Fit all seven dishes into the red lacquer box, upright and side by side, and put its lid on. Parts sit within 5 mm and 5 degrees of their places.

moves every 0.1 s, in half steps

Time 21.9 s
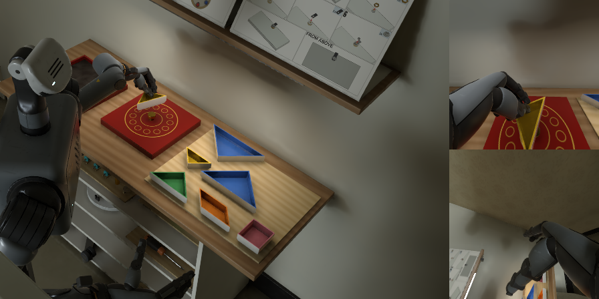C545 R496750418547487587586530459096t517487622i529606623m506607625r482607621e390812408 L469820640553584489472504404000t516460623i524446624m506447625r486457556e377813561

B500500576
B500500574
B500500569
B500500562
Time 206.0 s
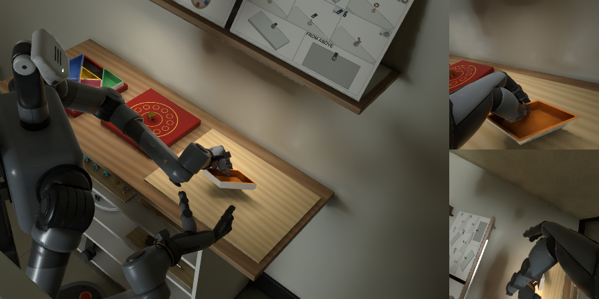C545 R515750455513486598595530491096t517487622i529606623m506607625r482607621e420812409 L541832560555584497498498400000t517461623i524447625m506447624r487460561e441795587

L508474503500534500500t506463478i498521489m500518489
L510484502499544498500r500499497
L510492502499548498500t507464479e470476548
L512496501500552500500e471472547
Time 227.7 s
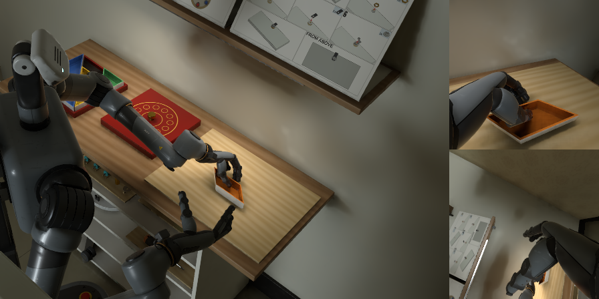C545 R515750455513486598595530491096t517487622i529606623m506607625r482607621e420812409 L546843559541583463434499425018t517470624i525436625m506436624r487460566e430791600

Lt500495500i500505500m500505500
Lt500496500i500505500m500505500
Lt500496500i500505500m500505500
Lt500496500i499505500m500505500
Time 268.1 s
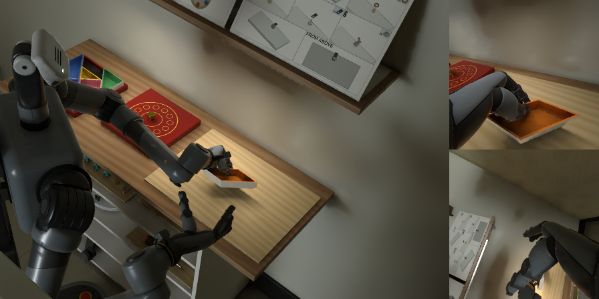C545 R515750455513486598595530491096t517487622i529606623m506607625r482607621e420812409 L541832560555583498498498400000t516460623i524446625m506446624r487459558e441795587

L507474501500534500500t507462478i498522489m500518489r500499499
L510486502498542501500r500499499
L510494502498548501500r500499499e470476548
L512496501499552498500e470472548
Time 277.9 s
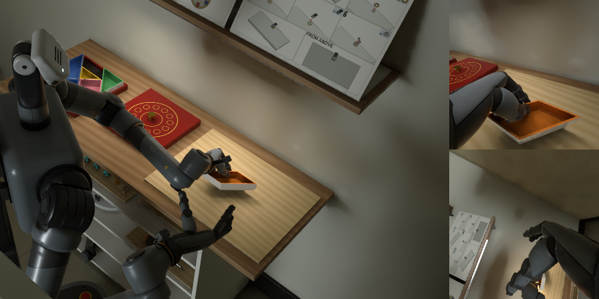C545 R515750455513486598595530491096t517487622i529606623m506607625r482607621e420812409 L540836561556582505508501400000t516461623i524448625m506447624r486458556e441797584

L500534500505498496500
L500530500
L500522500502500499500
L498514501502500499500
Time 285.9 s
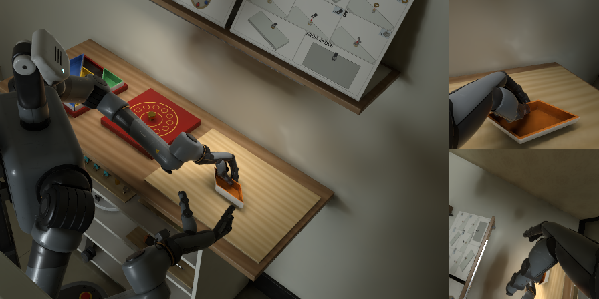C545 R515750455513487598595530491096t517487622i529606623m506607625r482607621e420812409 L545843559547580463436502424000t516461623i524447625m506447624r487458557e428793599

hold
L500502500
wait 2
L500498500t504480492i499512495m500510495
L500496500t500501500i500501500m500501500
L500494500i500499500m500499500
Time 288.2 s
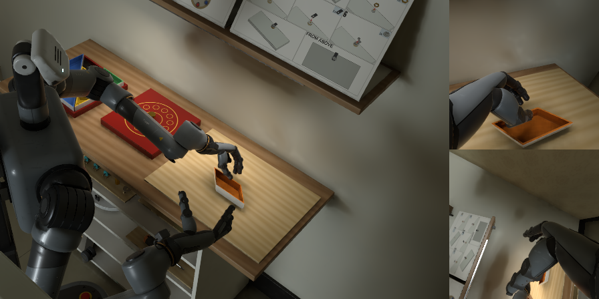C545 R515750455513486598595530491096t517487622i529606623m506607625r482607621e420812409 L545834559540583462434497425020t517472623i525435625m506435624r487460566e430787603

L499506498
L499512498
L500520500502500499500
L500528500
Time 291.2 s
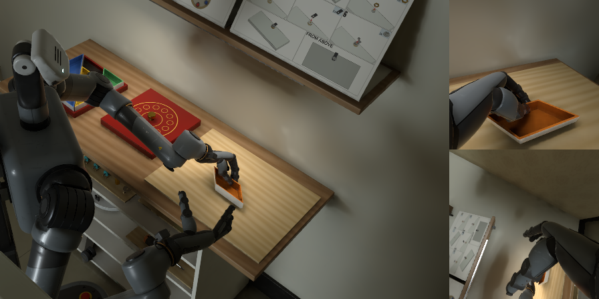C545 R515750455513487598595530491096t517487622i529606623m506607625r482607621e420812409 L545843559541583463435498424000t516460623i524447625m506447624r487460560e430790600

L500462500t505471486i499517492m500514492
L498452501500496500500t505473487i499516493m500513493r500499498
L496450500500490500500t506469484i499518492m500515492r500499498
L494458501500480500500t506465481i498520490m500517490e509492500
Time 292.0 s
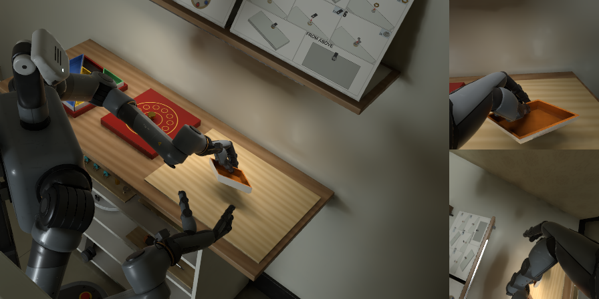C545 R515750455513486598595530491096t517487622i529606623m506607625r482607621e420812409 L543829560550583477462498408000t517460623i524447625m506447624r486458556e434790598

L487502500500448500500e529524455
L487506500500452500500e529520453
L488508499501458502500e526516457
L491512500501468502500
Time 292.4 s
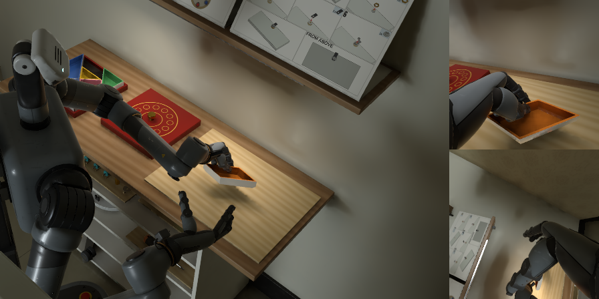C545 R515750455513487598595530491096t517487622i529606623m506607625r482607621e420812409 L540830560555584496496498400000t517460623i524447625m506447624r486457556e439794589

L496512500500478500500
L498510501500486500500
L498508501
hold
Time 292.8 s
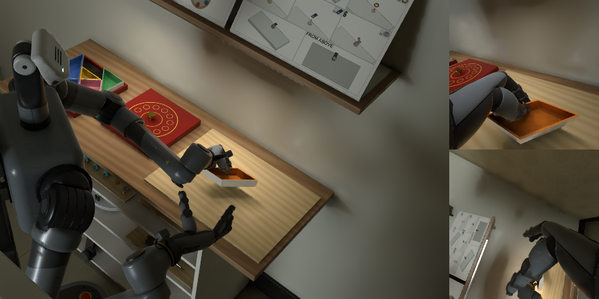C545 R515750455513487598595530491096t517487622i529606623m506607625r482607621e420812409 L540832561555584502507498400000t517460623i524447625m506447624r486457556e441796585

hold
hold
L500504500
L500512500502500499500
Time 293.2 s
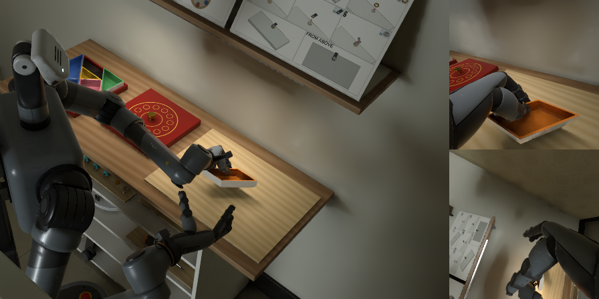C545 R515750455513486598595530491096t517487622i529606623m506607625r482607621e420812409 L540833561555584502507498400000t517460623i524447625m506447624r486457556e441796585

L500522500505500496500
L500528500506500495500
L499534498506500495500
L499534498505500497500
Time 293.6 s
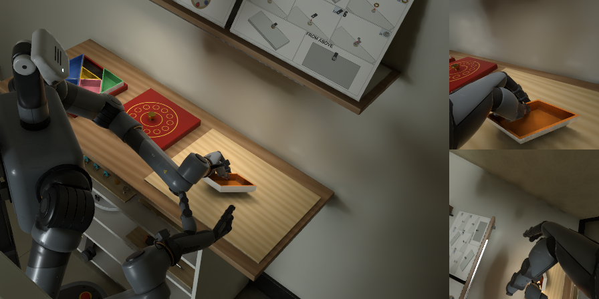C545 R515750455513487598595530491096t517487622i529606623m506607625r482607621e420812409 L540839561557582506507502400000t517460623i524447625m506447624r486457556e440798583

L500530500504500498500e502502495
L500522500
L498514501
L498508501
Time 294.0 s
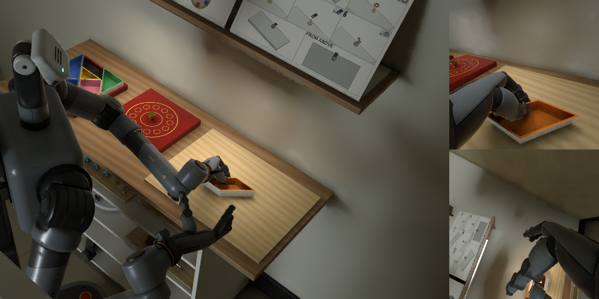C545 R515750455513487598595530491096t517487622i529606623m506607625r482607621e420812409 L540844561558581507507504400000t517460623i524447625m506447624r486457556e441799582

hold
L500504500
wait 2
L500500500t503480491i499512495m500510495
L500496500t500499500i500501500m500501500
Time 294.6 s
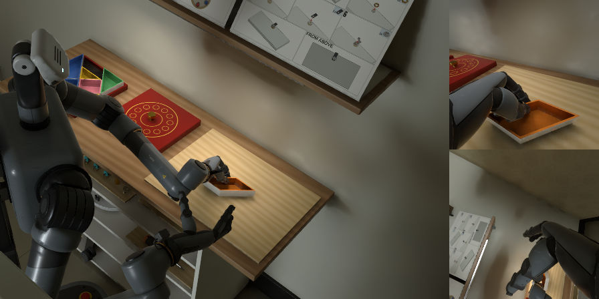C545 R515750455513486598595530491096t517487622i529606623m506607625r482607621e420812409 L540843561558581507507503400000t517461623i524446625m506447624r486457556e441799582

L500494500t500501500i500499500m500499500
Lt500501500i500498500m500498500
Lt500501499i500498499m500498499
Lt500501499i500497499m500498499
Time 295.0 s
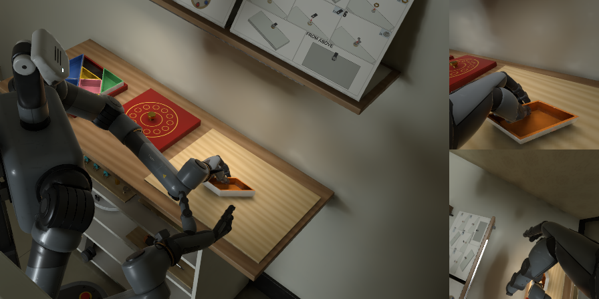C545 R515750455513486598595530491096t517487622i529606623m506607625r482607621e420812409 L540843561558581507507503400003t516463623i524444625m506444624r486457556e441799582

Lt500508500i501491500m500492500r500501504
L500496500t500508500i501491500m500491500r500501505
L498484501r500501505
L498470501t500502500i500498500m500497500r500501506
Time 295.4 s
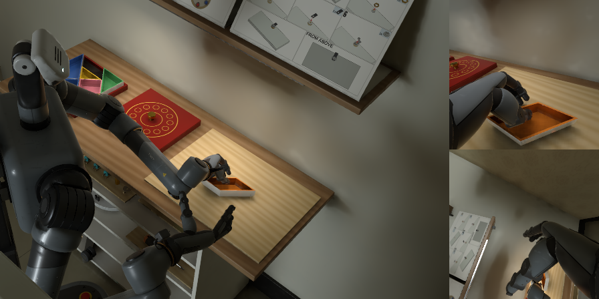C545 R515750455513486598595530491096t517487622i529606623m506607625r482607621e420812409 L540840561558581507507503400019t516471623i525435624m506435624r487459561e440798583

L500466500496500502500r500501505
L500468500493500503500r500501504
L500476500494500505500
L500486500495500504500r500500501
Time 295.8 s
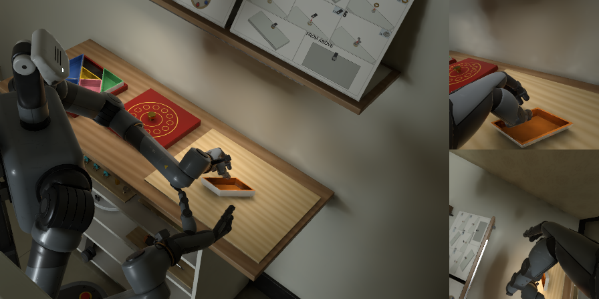C545 R515750455513486598595530491096t517487622i529606623m506607625r482607621e420812409 L540834561556583503507499400019t516471623i525435625m506435624r487460566e441797584

L500496500496500502500
L498502501496500502500e501496506
hold
hold
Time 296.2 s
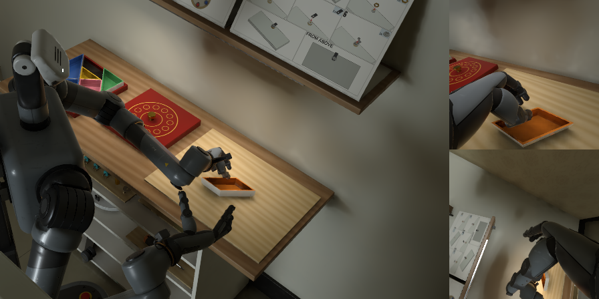C545 R515750455513486598595530491096t517487622i529606623m506607625r482607621e420812409 L540835561555584502507498400019t516471623i525435625m506435624r487460566e441797585

hold
L500504500
L500512500
L500522500
L502528499
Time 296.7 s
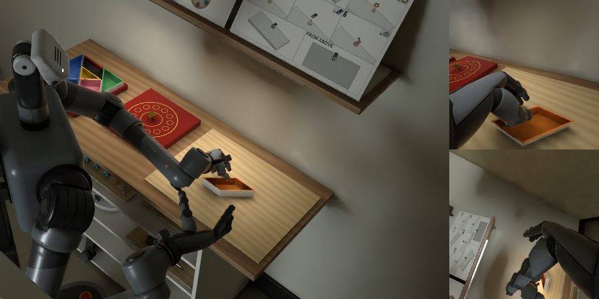C545 R515750455513486598595530491096t517487622i529606623m506607625r482607621e420812409 L540837561555584502507497400019t516471623i525435625m506435624r487460566e441797584

L500530500502502499500
L499530498
L500524500
L500514500
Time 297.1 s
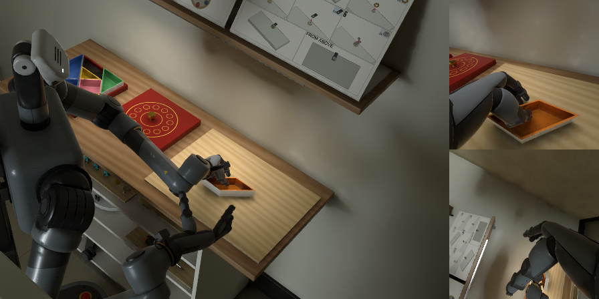C545 R515750455513486598595530491096t517487622i529606623m506607625r482607621e420812409 L540843561555583502506498400019t516471623i525435625m506435624r487460566e440799583

L500506500
Lr500500501
hold
Lr500500502
Lt500499500i500503500m500502500
Lt500496500i500505500m500504500r500500501
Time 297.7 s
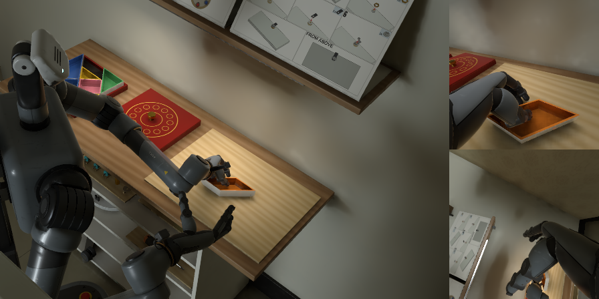C545 R514750455513486598595530491096t517487622i529606623m506607625r482607621e420812409 L540843561555584502506498400019t516471623i525436625m506435624r487460566e440799583

Lm500504500
L500506500i500505500m500504500
Lt500497500i500505500m500504500
Lt500497500i500505500m500504500
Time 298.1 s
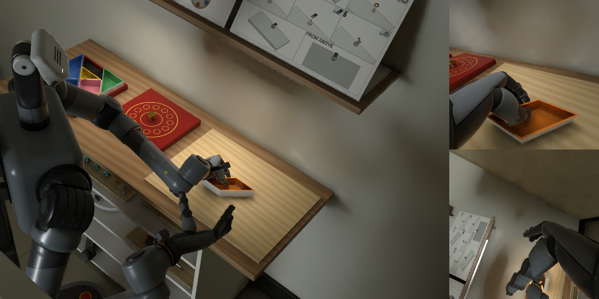C545 R514750455513486598595530491096t517487622i529606623m506607625r482607621e420812409 L540843561555584502506498400009t516467623i524442625m506441624r487460566e440799583

Lt500497500i499505500m500505500
Lt500497500i499505500m500505500
Lt500497500i500501499m500505500
Lt500497500i500500499m500499500
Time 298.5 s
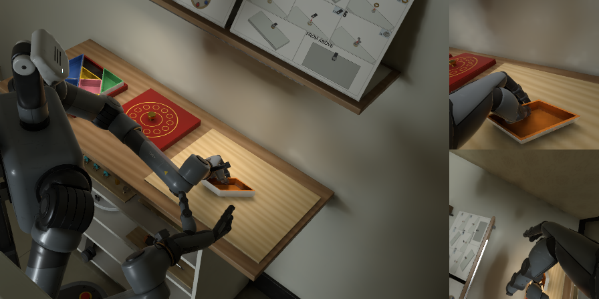C545 R514750455513486598595530491096t517487622i529606623m506607625r482607621e420812409 L540843561555584502506498400001t516464623i524446625m506446625r487460566e440799583

Lt501494498i500506498m500503498
Lt503480491i499514495m500511494r500500499
Lt505467483i498521491m500518490r500500497
Lt506463479i498522489m500519489
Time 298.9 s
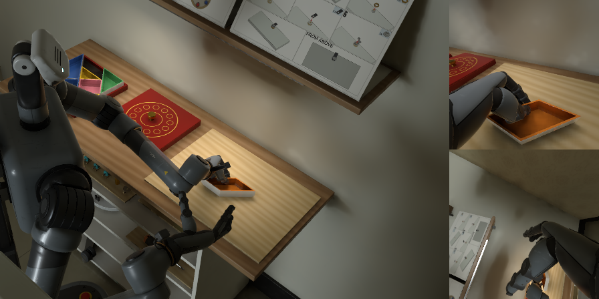C545 R515750455513486598595530491096t517487622i529606623m506607625r482607621e420812409 L540844561555584502506498400000t516461623i524448624m506447624r487460564e440799583

Lm500517490r500500497
L499498498r500500497
L499490498
L500476500t506467482i498520491m500516491r500500497e504490509
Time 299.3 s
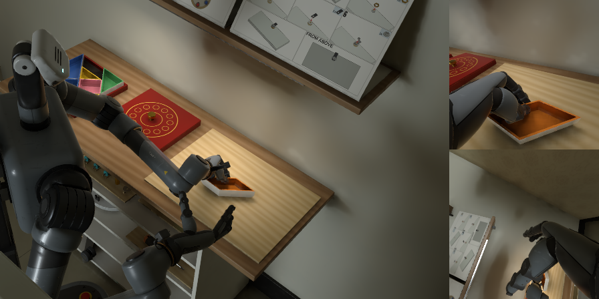C545 R515750455513487598595530491096t517487622i529606623m506607625r482607621e420812409 L540842560555584502506498400000t516461622i524448624m506447624r487460560e440799583

L501462502t505473487i499516493m500513493e504484513
L500452500500506500500r500499497
L500450500500512500500t505469484i498519491m500515491
L504458503500520500500t506465481i498521490m500517490r500499499
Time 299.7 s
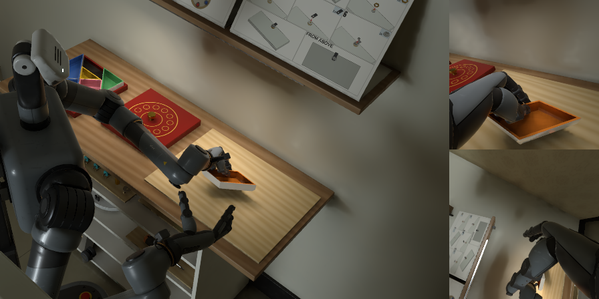C545 R515750455513486598595530491096t517487622i529606623m506607625r482607621e420812409 L540833560555583498500498400000t516461622i524448625m506447624r487459557e440796586

L508468503500528500500t507464480i498521489m500518489r500499499
L510478502498538501500r500498499
L512488501498546501500e474476548
L512496501499550498500e471472550
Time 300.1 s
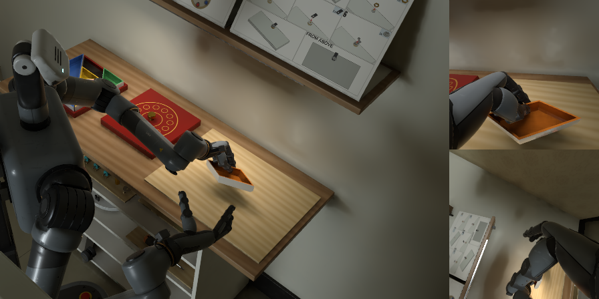C545 R515750455513486598595530491096t517487622i529606623m506607625r482607621e420812409 L542829560552584482470498405000t516461622i524448625m506448624r486457556e436792594

L512498501499552498500
L511502499498548501500
L511508499498540501500
L508510498499532498500
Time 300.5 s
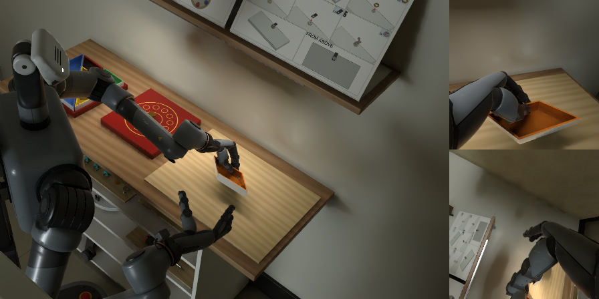C545 R515750455513486598595530491096t517487622i529606623m506607625r482607621e420812409 L545830559544583466441498419000t516461622i524448625m506448624r486457556e431787602

L504512500499522498500
L503510501498512501500
L500508500
L500504500500502500500
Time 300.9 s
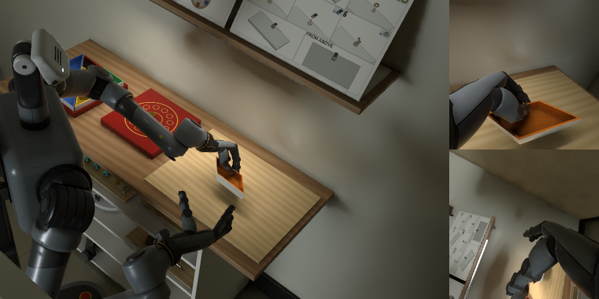C545 R515750455513487598595530491096t517487622i529606623m506607625r482607621e420812409 L545832559541583462435498424000t516461622i524448625m506448624r486457556e430786603

hold
hold
hold
L500504500
L500512500501498497500
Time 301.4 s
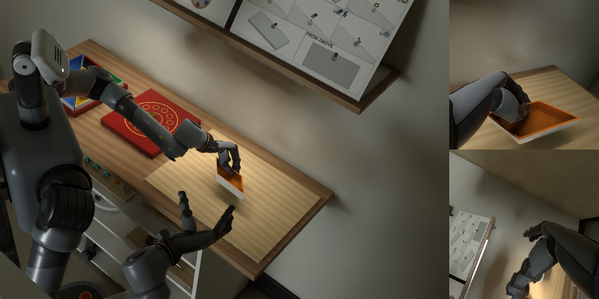C545 R515750455513487598595530491096t517487622i529606623m506607625r482607621e420812409 L545833559541583462434498425000t516461622i524448625m506448624r486457556e430787603

L499522498501496493500e495512494
L497530499500496491500
L498534501500496491500
L498536501501496493500
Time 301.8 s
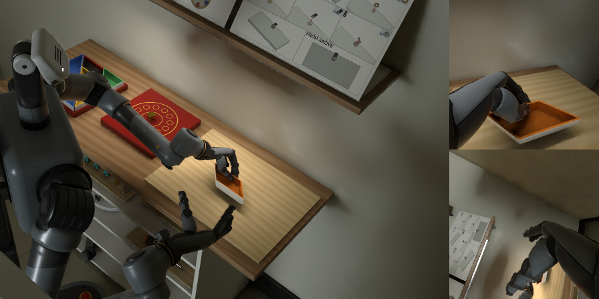C545 R515750455513487598595530491096t517487622i529606623m506607625r482607621e419812409 L545839559547581464437503423000t516461622i524448625m506448624r486457556e428791601

L500528500
L500522500501498497500
L500514500
L498508501
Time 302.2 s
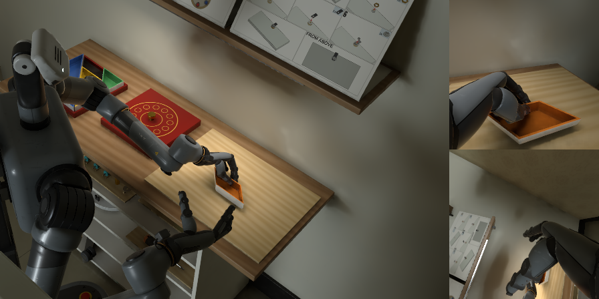C545 R515750455513486598595530491096t517487622i529606623m506607625r482607621e419812409 L546843559549580465438504422000t516461622i524448625m506448624r486457556e427794599

hold
hold
L500498500t503480492i499511495m500509495
L500494500t499500500i500501500m500501500
Lt500501500i500499500m500499500
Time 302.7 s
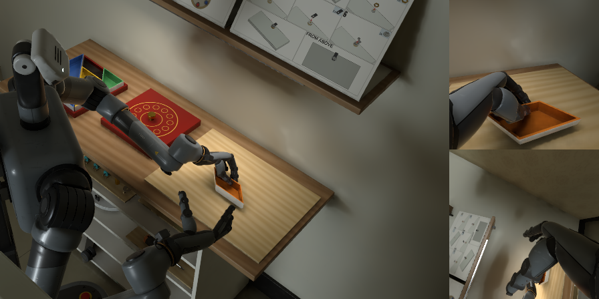C545 R515750455513486598595530491096t517487622i529606623m506607625r482607621e419812409 L545843559549580465438504422000t516463623i524447625m506447624r486457556e427794599

Lt500501500i500499500m500499500
L500498500t500501499i500498499m500498499
Lt500501499i500497499m500497499
L500498500t501508500i501489500m500491500r500502504
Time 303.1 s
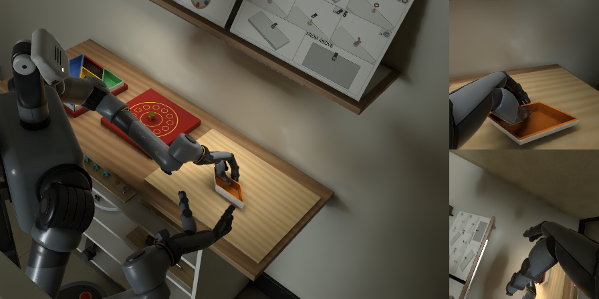C545 R515750455513486598595530491096t517487622i529606623m506607625r482607621e419812409 L545843559549580465438504422005t516465622i524444624m506444623r486457556e427794599

L500496500i501489500m500491501r500501505
L500484500t501505501i501492500m500493501r500501505
L500470500499502503500i500498500r500501505e506482513
L500464500498502505500r500501505e509474518
